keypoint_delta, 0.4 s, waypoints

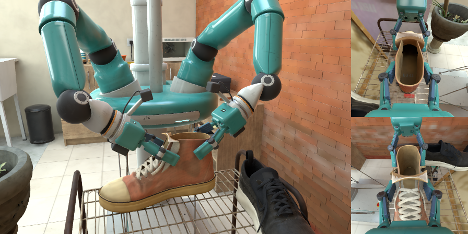R -19 262 604, 79 56 25, 30 -1 -95, 65. L 42 257 625, -77 58 -25, -30 0 95, 61. Camera 1057, 0 28 96, 100 1 0

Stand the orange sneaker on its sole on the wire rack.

R501509500501501493497502512 L499508499504500491498499510
